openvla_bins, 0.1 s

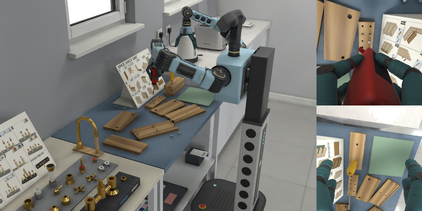R 185 -403 2523, 0 90 43, 95 13 -29, 112, tips 19 -66 131, 19 66 131, -19 66 131, -19 -66 131. L -21 -182 2298, -6 74 67, -89 -35 30, 15, tips 21 16 129, 19 -16 129, -19 -16 129, -19 19 130. Base. Camera 1869, 0 -90 -43

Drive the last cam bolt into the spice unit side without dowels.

128 128 128 128 128 128 255 128 128 128 128 128 128 128 128 128 128 128 128 128 131 131 128 128 128 1 128 128 128 128 128 128 128 128 128 128 128 128 128 128 128
